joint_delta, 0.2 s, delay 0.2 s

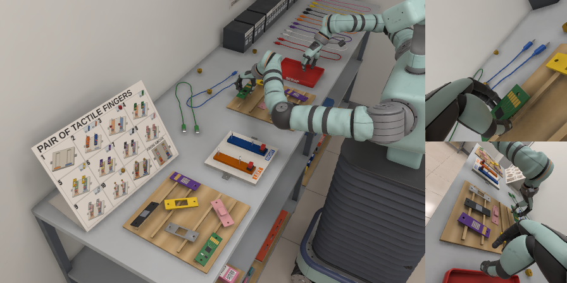R joints 45 80 -30 120 115 -70 5, 449 -236 951, 0 0 -100, 50 86 0, 16, tips 13 19 105, 13 59 105, 6 37 62. L joints 80 21 -55 73 63 -95 91, 633 -10 906, 2 0 -100, -100 1 -2, 29, tips 13 -19 104, 18 -61 105, 3 -61 105. Torso joints 212. Base. Camera 87 1226 1847, 36 -64 -68, -86 -50 1

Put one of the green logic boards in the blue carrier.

R500500500500500500500499t500500500i500500500m500500500 L502506504507509498489485t501487497i500509498m500505499 B500500500
